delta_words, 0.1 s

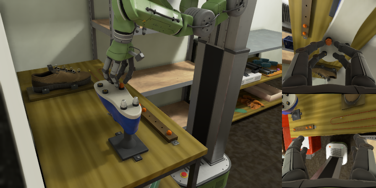R -29 270 1167, -18 87 -45, -44 34 83, 126, tips 18 -74 147, 18 74 147, -18 74 147, -18 -74 147. L -76 336 743, -14 98 11, -65 -1 -76, 23, tips 18 20 147, 18 -20 147, -18 -19 147, -18 19 147. Base. Camera 538, 1 47 88, 100 -2 0

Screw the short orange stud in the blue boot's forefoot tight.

R right 0 tipaway 0 L left 4 down 1 near 7 ccw 29 open 1t500500500i500500500m500500500r500500500
